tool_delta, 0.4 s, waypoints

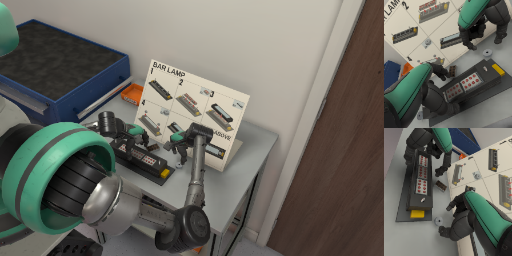R -3 877 810, 1 100 -1, -50 1 87, 27, tips 15 18 124, 15 76 126, 7 43 74, -10 41 66, -21 39 59. L -156 871 829, 1 100 0, -51 0 -86, 67, tips 15 -5 124, 24 -88 126, 6 -88 125, -10 -40 65, -22 -39 59. Base. Camera 939, 3 67 74, 100 -5 0

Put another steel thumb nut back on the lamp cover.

Rt500500500i499500500m500500500r500500500l500500499 L422499480500500496505t500503500i500497500m500497500r500500501l501500501 B500500500
